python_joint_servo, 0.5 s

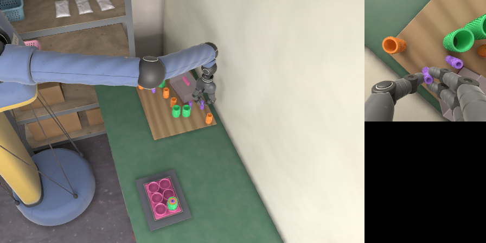R joints 87 24 -114 59 -66 10 -2, 963 -265 938, 0 0 -100, -64 77 0, 4, tips 0 -12 175, 15 15 178, -15 14 177. Torso joints 894. Camera 335 -1280 2363, 26 53 -81, 92 -38 5
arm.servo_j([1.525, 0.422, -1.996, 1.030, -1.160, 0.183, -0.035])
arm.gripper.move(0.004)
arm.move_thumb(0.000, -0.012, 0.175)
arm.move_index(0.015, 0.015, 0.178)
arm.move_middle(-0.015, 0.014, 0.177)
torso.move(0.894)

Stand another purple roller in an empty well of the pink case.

arm.servo_j([1.587, 0.618, -1.998, 1.291, -1.167, 0.122, 0.005])
arm.gripper.move(0.000)
arm.move_thumb(0.000, 0.004, 0.167)
arm.move_index(0.015, 0.000, 0.172)
arm.move_middle(-0.015, 0.001, 0.172)
torso.move(0.892)
